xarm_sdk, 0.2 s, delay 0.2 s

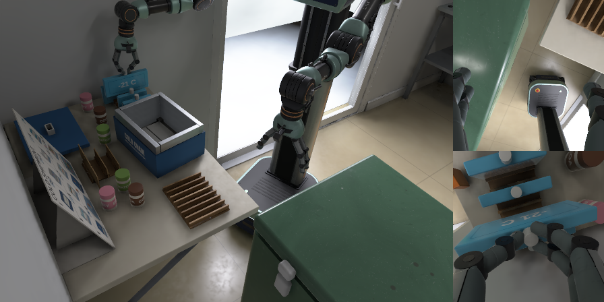R 537 -553 1021, 14 -3 -99, 84 -53 13, 6, tips 0 -13 145, 12 10 146, -12 11 146. L 657 237 1086, 0 0 -100, 0 -100 0, 126, tips 0 75 145, 12 -74 147, -12 -74 147. Base. Camera 1440 533 1806, -64 -40 -66, -58 81 7
right.set_servo_cartesian([537.3, -553.3, 1020.7, 172.5, -2.8, 58.2])
right.set_gripper_position(42)
right.move_thumb(0.0, -12.6, 144.7)
right.move_index(11.5, 10.4, 146.3)
right.move_middle(-11.5, 11.2, 146.0)
left.set_servo_cartesian([656.5, 236.6, 1086.4, -179.9, 0.2, 0.0])
left.set_gripper_position(850)
left.move_thumb(0.0, 75.1, 145.4)
left.move_index(11.5, -74.1, 146.5)
left.move_middle(-11.5, -74.1, 146.5)
base.move(0.0, 0.0, 0.0)

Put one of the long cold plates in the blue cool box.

right.set_servo_cartesian([544.3, -516.3, 1098.3, 172.8, -3.1, 66.9])
right.set_gripper_position(0)
right.move_thumb(0.0, 0.4, 138.7)
right.move_index(11.5, -0.6, 142.3)
right.move_middle(-11.5, 0.2, 142.0)
left.set_servo_cartesian([656.3, 237.1, 1086.4, -179.9, 0.1, 0.0])
base.move(0.1, -0.1, 0.0)
